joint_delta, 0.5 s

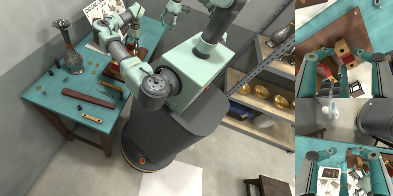R joints 105 67 -82 119 -124 134 93, 386 -341 1028, 0 0 -100, -5 100 0, 41, tips 0 -29 146, 25 15 146, -25 14 146. L joints 88 -6 -91 74 -125 102 -16, 488 -139 879, 4 -6 -100, 43 -90 7, 54, tips 0 36 147, 30 -17 147, -30 -18 147. Torso joints 311. Base. Camera -83 478 1522, 27 -50 -83, -71 -68 18

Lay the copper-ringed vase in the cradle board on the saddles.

R467461534489529470555545t500474500i522513500m478513500 L619512531501571581453500t500500500i500500500m499500500 B500500500
